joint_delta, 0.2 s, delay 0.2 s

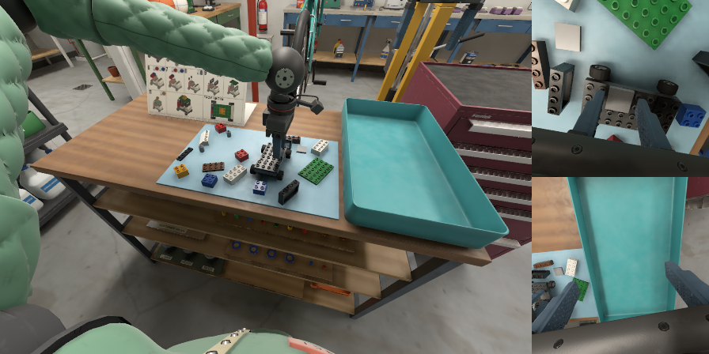R joints 120 52 -96 100 -69 104 -130, 736 -305 297, 0 0 -100, 0 -100 0, 110. L joints 116 32 -110 123 105 -74 -17, 597 20 60, 0 0 -100, -98 20 0, 41. Torso joints 506. Camera 142 7 416, 69 8 -72, 11 -99 0

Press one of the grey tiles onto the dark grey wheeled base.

L501501501499502498498472
